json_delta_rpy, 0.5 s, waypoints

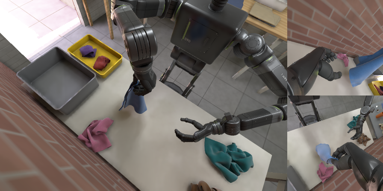R 500 -69 414, 24 -45 -86, -40 76 -51, 0, tips 17 44 123, 22 57 125, 5 52 124, -12 50 122, -27 52 110. L 468 183 241, 10 -93 -36, -99 -10 0, 50, tips 15 -14 125, 22 -79 125, 4 -79 126, -13 -80 122, -27 -82 109. Base. Camera 721 93 892, -38 -20 -90, -59 80 7

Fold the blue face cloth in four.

{"right": {"position": {"x": -0.6, "y": 1.2, "z": -0.5}, "rotation": {"roll": -0.5, "pitch": 0.2, "yaw": 18.0}, "thumb": {"thumb_x": 2.5, "thumb_y": 27.2, "thumb_z": -15.1}, "index": {"index_x": -2.9, "index_y": -18.7, "index_z": -8.4}, "middle": {"middle_x": 0.1, "middle_y": -5.8, "middle_z": -3.1}, "ring": {"ring_x": 0.0, "ring_y": -0.1, "ring_z": 0.0}, "little": {"little_x": 0.0, "little_y": -0.1, "little_z": 0.0}}, "left": {"position": {"x": -0.1, "y": 0.1, "z": 0.1}, "thumb": {"thumb_x": 0.1, "thumb_y": -0.3, "thumb_z": 0.0}, "index": {"index_x": 0.0, "index_y": 0.4, "index_z": 0.0}, "middle": {"middle_x": 0.0, "middle_y": 0.5, "middle_z": 0.0}, "ring": {"ring_x": 0.0, "ring_y": 0.3, "ring_z": 0.0}, "little": {"little_x": -0.1, "little_y": 0.4, "little_z": 0.0}}, "base": {"forward": -0.1, "left": 0.0, "turn_left": 0.0}}
